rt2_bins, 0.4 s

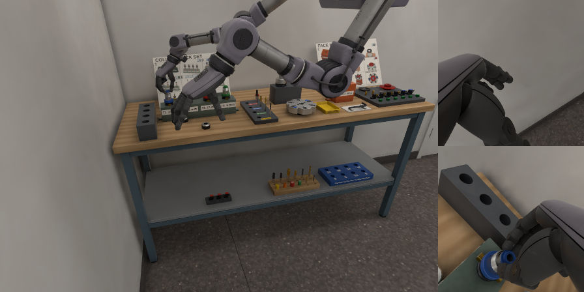R 673 -410 973, -4 -3 -100, 96 27 -4, 18, tips 15 30 124, 22 62 125, 5 62 125, -12 43 56, -28 40 51. L 569 255 1085, 0 0 -100, -100 0 0, 96, tips 15 12 123, 26 -105 124, 5 -106 125, -16 -106 122, -40 -102 103. Base. Camera 612 882 1357, -12 -86 -49, -98 17 -5

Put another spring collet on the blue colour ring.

0 128 128 125 128 128 128 247 128 128 128 128 128 128 128 128 128 128 128 128 128 128 128 128 128 128 128 128 128 0 128 128 128 128 128 128 128 128 128 128 128 128 128 128 128 128 128 128
